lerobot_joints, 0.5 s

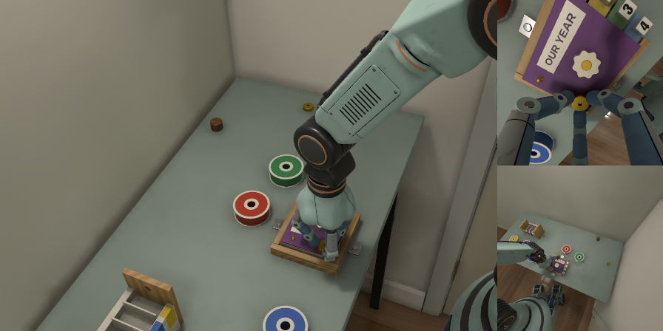R joints 30 1 138 11 32 161, 242 -150 47, 0 0 -100, -94 34 0, 19, tips 0 -17 146, 15 9 146, -16 9 147. Torso joints 168. Base. Camera 283 425 816, 9 -70 -70, -100 -5 -8
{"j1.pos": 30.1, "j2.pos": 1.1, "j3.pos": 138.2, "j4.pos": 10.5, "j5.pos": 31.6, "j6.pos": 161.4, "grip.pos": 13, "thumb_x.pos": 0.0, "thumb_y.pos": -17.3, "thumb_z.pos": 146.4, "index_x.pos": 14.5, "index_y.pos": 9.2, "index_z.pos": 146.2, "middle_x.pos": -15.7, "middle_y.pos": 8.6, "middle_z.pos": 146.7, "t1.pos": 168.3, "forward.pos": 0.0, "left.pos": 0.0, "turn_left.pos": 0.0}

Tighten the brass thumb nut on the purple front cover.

{"j1.pos": 30.2, "j2.pos": 0.9, "j3.pos": 138.2, "j4.pos": 10.6, "j5.pos": 31.7, "j6.pos": 165.7, "grip.pos": 3, "thumb_x.pos": 0.0, "thumb_y.pos": -14.3, "thumb_z.pos": 144.4, "index_x.pos": 10.7, "index_y.pos": 6.9, "index_z.pos": 144.2, "middle_x.pos": -11.6, "middle_y.pos": 6.5, "middle_z.pos": 144.7, "t1.pos": 168.3, "forward.pos": 0.0, "left.pos": 0.0, "turn_left.pos": 0.0}
